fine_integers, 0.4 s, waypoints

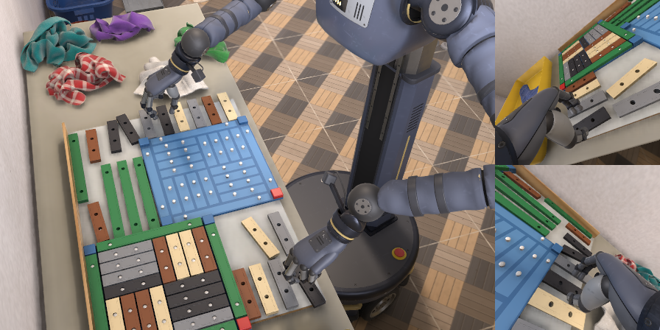R 460 -312 788, 3 -1 -100, 96 -29 3, 32, tips 15 23 124, 24 71 125, 6 70 125, -10 40 66, -21 39 59. L 455 307 793, 2 -1 -100, -99 16 -2, 34, tips 15 -23 124, 24 -71 125, 6 -71 125, -10 -40 66, -22 -39 60. Base. Camera 909 758 1810, -38 -56 -74, -83 56 0
46038,-31182,78843,25047,18642,271,3232,1466,2313,12446,2391,7074,12543,595,7017,12475,-980,4020,6597,-2135,3950,5949,45498,30698,79331,-20343,23800,-362,3352,1549,-2262,12382,2364,-7126,12527,596,-7103,12480,-991,-4010,6642,-2152,-3887,6006,0,0,0

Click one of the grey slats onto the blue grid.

46022,-31210,78839,25048,18641,266,3241,1475,2288,12450,2323,7023,12527,593,6983,12476,-982,4022,6602,-2111,3951,5959,45321,31678,78818,-20341,23788,-334,3370,1532,-2251,12385,2360,-7120,12528,597,-7043,12487,-994,-4012,6653,-2061,-3887,5974,1,0,0
